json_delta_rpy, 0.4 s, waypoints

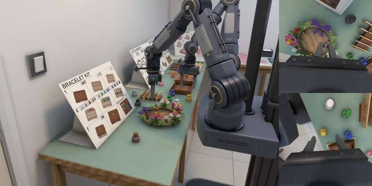R 268 -238 103, 0 0 -100, 98 -20 0, 64. L 421 -12 108, 0 0 -100, 30 -95 0, 18. Base. Camera 111 1046 549, 32 -88 -36, -94 -34 -1

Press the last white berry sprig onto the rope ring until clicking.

{"right": {"position": {"x": 0.5, "y": 0.8, "z": -0.6}, "rotation": {"roll": 0.2, "pitch": -0.1, "yaw": -0.3}}, "left": {"position": {"x": -10.8, "y": -47.6, "z": -4.8}, "rotation": {"roll": 0.1, "pitch": 0.1, "yaw": 0.5}, "grip": 0.00}, "base": {"forward": -0.2, "left": -0.1, "turn_left": 0.0}}
